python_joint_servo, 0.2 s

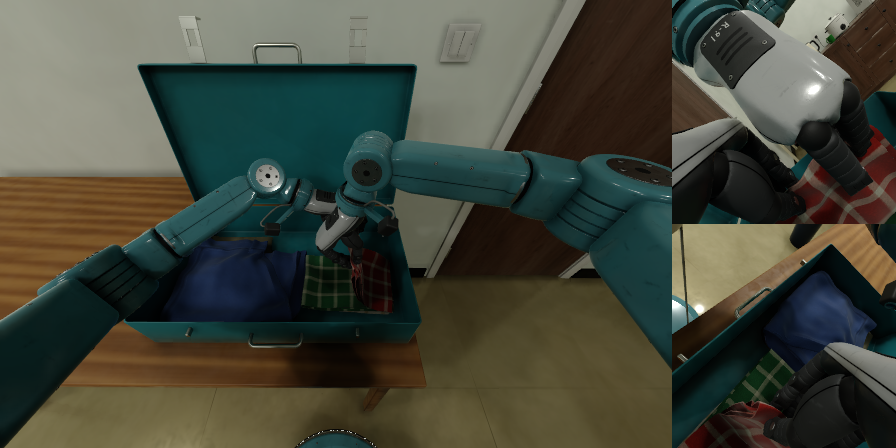R joints 95 19 -89 95 90 -77 -14, 454 -30 154, -1 -39 -92, 0 92 -39, 1, tips 14 35 124, 21 51 125, 4 52 125. L joints 68 20 -59 79 101 -58 -52, 525 -40 154, 0 -39 -92, 0 92 -39, 1, tips 15 -35 125, 21 -50 125, 4 -51 125. Torso joints 258. Base. Head 0 46. Camera 169 0 554, 70 0 -72, 0 -100 0
right.servo_j([1.666, 0.333, -1.549, 1.658, 1.564, -1.342, -0.246])
right.gripper.move(0.001)
right.move_thumb(0.014, 0.035, 0.124)
right.move_index(0.021, 0.051, 0.125)
right.move_middle(0.004, 0.052, 0.125)
left.servo_j([1.191, 0.350, -1.033, 1.380, 1.761, -1.007, -0.905])
left.gripper.move(0.001)
left.move_thumb(0.015, -0.035, 0.125)
left.move_index(0.021, -0.050, 0.125)
left.move_middle(0.004, -0.051, 0.125)
torso.move(0.258)
base.move(0.000, 0.000, 0.000)
head.move(0.000, 0.797)

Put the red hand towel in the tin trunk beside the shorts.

right.servo_j([1.658, 0.316, -1.555, 1.645, 1.554, -1.335, -0.243])
right.gripper.move(0.000)
right.move_thumb(0.016, 0.045, 0.121)
right.move_index(0.021, 0.045, 0.123)
right.move_middle(0.004, 0.050, 0.123)
left.servo_j([1.177, 0.360, -1.028, 1.378, 1.766, -1.008, -0.925])
left.gripper.move(0.000)
left.move_thumb(0.016, -0.048, 0.121)
left.move_index(0.020, -0.042, 0.123)
left.move_middle(0.004, -0.047, 0.123)
head.move(0.000, 0.796)
